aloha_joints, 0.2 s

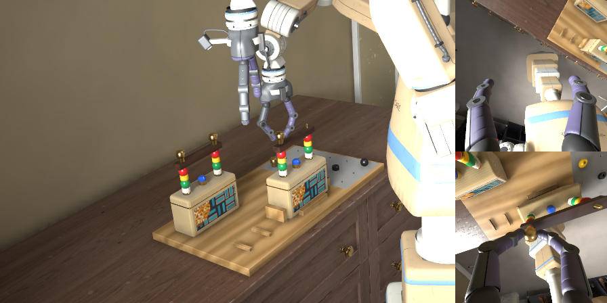R joints 123 26 -117 106 -71 25 -51, 387 -222 252, 0 0 -100, -79 -61 0, 19, tips 0 -19 145, 0 17 145. L joints 162 0 -145 84 -49 76 -104, 375 165 474, 0 0 -100, 0 -100 0, 126, tips 0 75 146, 0 -74 147. Torso joints 550. Base. Camera 158 1274 858, 22 -89 -39, -97 -19 -12
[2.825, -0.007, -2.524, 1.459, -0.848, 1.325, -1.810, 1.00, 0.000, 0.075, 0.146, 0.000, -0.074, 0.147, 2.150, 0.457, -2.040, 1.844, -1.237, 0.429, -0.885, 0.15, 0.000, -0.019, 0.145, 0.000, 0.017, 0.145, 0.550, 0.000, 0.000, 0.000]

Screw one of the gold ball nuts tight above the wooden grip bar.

[2.828, -0.010, -2.527, 1.456, -0.848, 1.331, -1.812, 1.00, 0.000, 0.075, 0.146, 0.000, -0.074, 0.147, 2.163, 0.460, -2.051, 1.857, -1.227, 0.433, -0.371, 0.03, 0.000, -0.005, 0.139, 0.000, -0.004, 0.136, 0.549, 0.000, 0.000, 0.000]
